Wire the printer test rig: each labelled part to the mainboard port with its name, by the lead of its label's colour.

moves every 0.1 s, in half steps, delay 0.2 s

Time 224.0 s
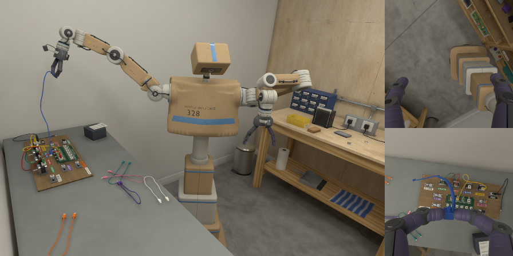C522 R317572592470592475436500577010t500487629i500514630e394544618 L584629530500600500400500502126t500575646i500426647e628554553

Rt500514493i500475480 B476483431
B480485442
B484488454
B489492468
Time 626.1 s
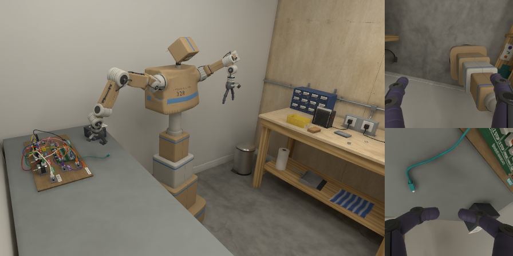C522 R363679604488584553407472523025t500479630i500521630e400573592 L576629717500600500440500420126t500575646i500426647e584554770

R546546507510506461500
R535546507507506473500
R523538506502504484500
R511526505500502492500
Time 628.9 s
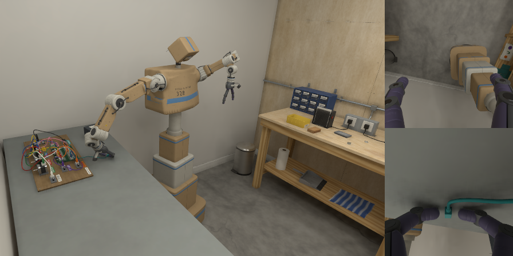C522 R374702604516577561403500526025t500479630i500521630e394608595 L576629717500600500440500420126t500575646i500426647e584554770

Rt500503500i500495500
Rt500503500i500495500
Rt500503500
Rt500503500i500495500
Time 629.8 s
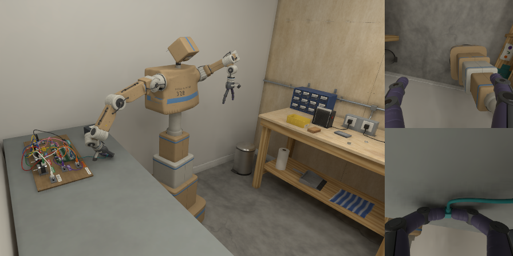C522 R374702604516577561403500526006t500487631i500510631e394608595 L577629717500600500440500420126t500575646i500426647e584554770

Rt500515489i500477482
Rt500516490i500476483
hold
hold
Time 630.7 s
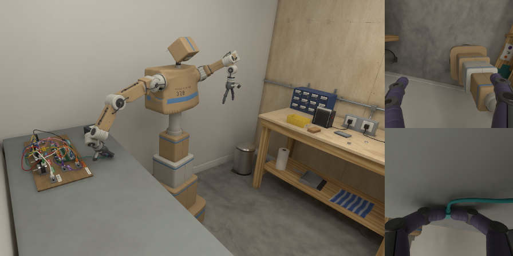C522 R374701604516577561403500526004t500488629i500509630e394606595 L576629717500600500440500420126t500575646i500426647e584554770

R504442484498522518500e506412485
R505442472497538528500
R502448466497552538500
R497454462494558542500
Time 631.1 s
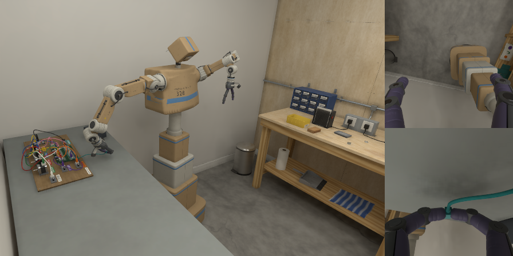C522 R374692602515579559407490536004t500488629i500509630e394589593 L576629717500600500440500420126t500575646i500426647e584554770

R494458466494562542500
R493462469494564540500
R492462473494566540500
R489462477494570540500
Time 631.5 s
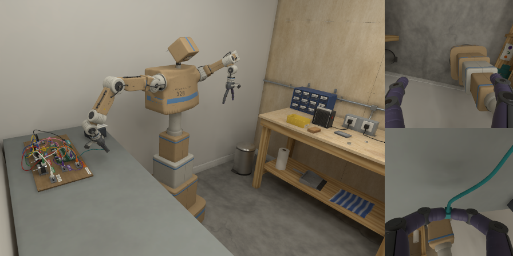C522 R374684593513586550436469570004t500488629i500509630e393579595 L576629717500600500440500420126t500575646i500426647e584554770

R488464481495570538500
R487466485495570536500
R487468486494572533500
R486468488494572533500
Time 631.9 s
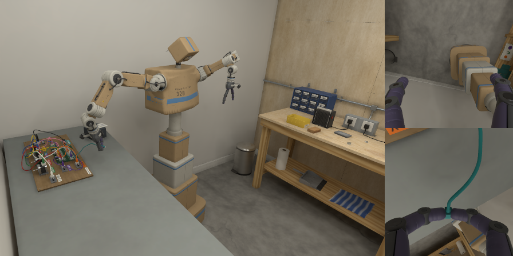C522 R372677588511591540487462591004t500488629i500509630e391572599 L576629717500600500440500420126t500575646i500426647e584554770

R487468493495572530500
R489470495495574528500
R488470497495576528500
R488470499496576526500
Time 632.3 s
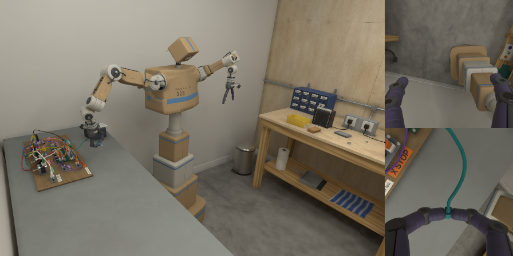C522 R369671585508595531543469585004t500488629i500509630e387567605 L576629717500600500440500420126t500575646i500426647e584554770

R487470501494576523500
R489472503495576521500
R491472504495578519500
R491474504494578517500e476498537
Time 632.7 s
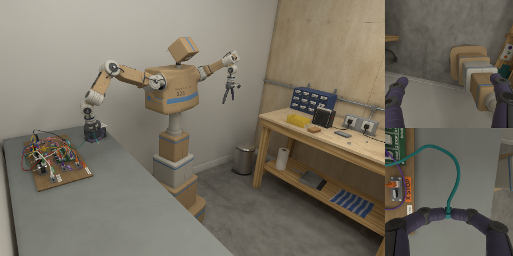C522 R367665584506597523585483549004t500488629i500509630e383563612 L576629717500600500440500420126t500575646i500426647e584554770

R490474506494578517500t500515490i500475481e476500539
R490474506494578515500
R490474508492576515500
R490476506491578512500
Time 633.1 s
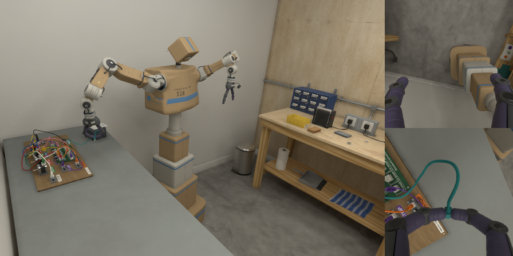C522 R365660584504599516600497496004t500488629i500509630e378562620 L576629717500600500440500420126t500575646i500426647e584554770

R490476508491580510500
R489476510492578508500
R489474510490574508500
R489472510490568506500
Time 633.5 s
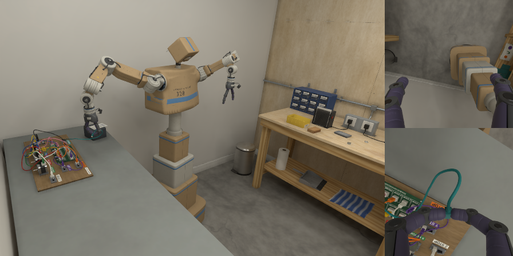C522 R362656585502600508582503443004t500488629i500509630e374562628 L576629717500600500440500420126t500575646i500426647e584554770

R491472510493552504500
R494476509495534503500
R499484506498518501500
R499490504
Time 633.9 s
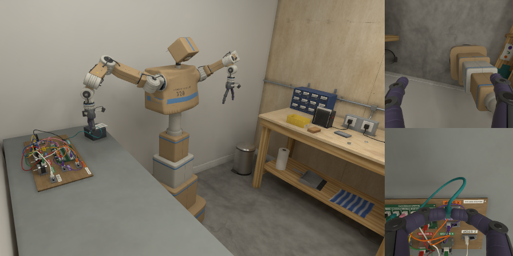C522 R360651586500600501550501413004t500488629i500509630e372562635 L576629717500600500440500420126t500575646i500426647e584554770

hold
hold
hold
hold
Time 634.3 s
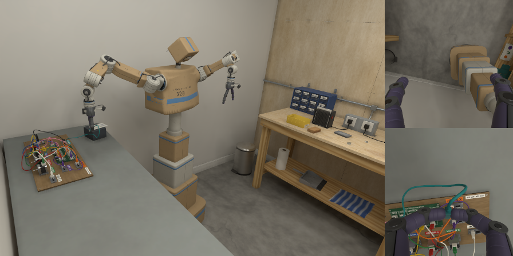C522 R360649586500600501545501411004t500488629i500509630e372561636 L576629717500600500440500420126t500575646i500426647e584554770

hold
B498499496
B494496484
B488492469
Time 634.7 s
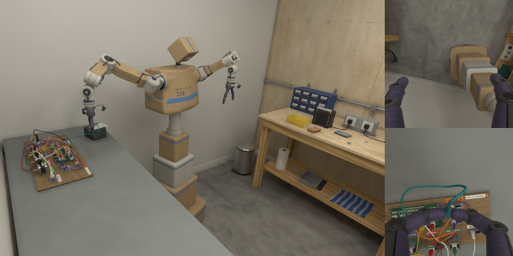C522 R360649587500600501545501411004t500488629i500509630e372561636 L576629717500600500440500420126t500575646i500426647e584554769

B483489455
B478486443
B474484434
B472483427
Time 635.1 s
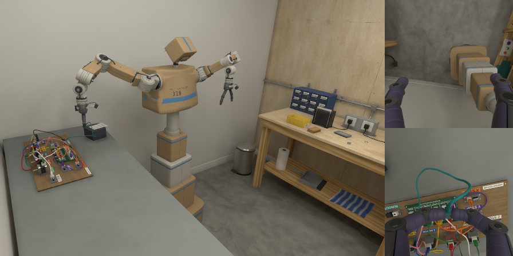C522 R338649602500600501534501406004t500488629i500509630e355561650 L568629705500600500431500428126t500575646i500426647e582554757

B470482422
R501496502498500500500 B471483425
B472483428
B475485435
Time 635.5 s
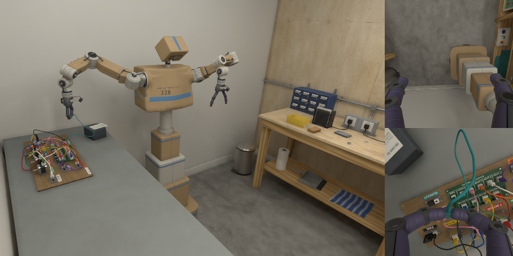C522 R303649636500600500513500401004t500488629i500509630e331561680 L551629687500600500417500445126t500575646i500426647e575554735

B478487444
B483489455
B489492471
B495496486
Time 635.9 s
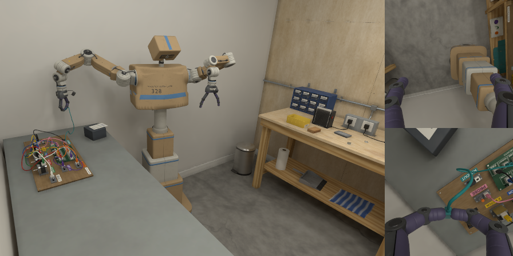C522 R282649667500600500497500400004t500488629i500509630e317561705 L535629677500600500409500459126t500575646i500426647e567554719

hold
hold
hold
hold
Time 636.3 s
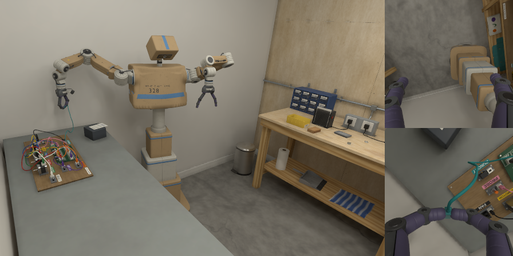C522 R280649672500600500494500400004t500488629i500509630e315561709 L533629675500600500408500461126t500575646i500426647e565554717

hold
hold
hold
Rt500515491i500475480
